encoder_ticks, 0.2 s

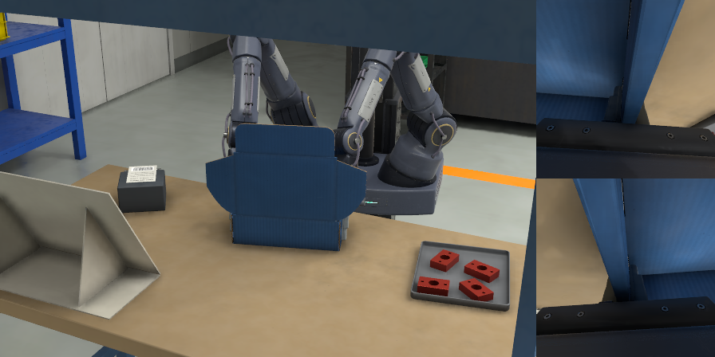R joints -9 32 -11 103 -28 20 14, 562 -206 27, 45 6 -89, -13 99 0, 9. L joints -51 47 -34 101 -19 24 48, 532 42 25, 44 6 -90, -13 99 0, 9. Torso joints 410. Base. Camera 2113 363 860, -88 -28 -39, -29 96 -1
1941,2413,1922,3220,1728,2279,2202,9,1468,2588,1658,3196,1837,2326,2591,9,410,0,0,2048

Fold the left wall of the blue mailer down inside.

1942,2412,1923,3222,1727,2278,2200,8,1463,2589,1651,3197,1836,2323,2597,7,410,0,0,2048
